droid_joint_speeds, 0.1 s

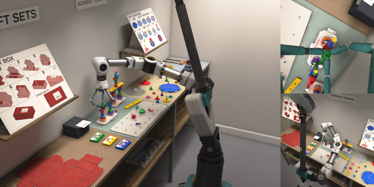R joints 124 4 -92 54 -78 97 -123, 698 97 89, 1 3 -100, 99 -12 1, 16, tips 0 -15 167, 12 7 167, -13 7 166. Torso joints 128. Camera -228 1682 1002, 35 -84 -40, -92 -39 0

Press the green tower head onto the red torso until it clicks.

[-0.02, 0.01, 0.01, -0.01, 0.01, -0.01, -0.03, 0.99, 0.000, 0.000, 0.000, 0.000, 0.000, 0.000, 0.000, 0.000, 0.000, 0.000]
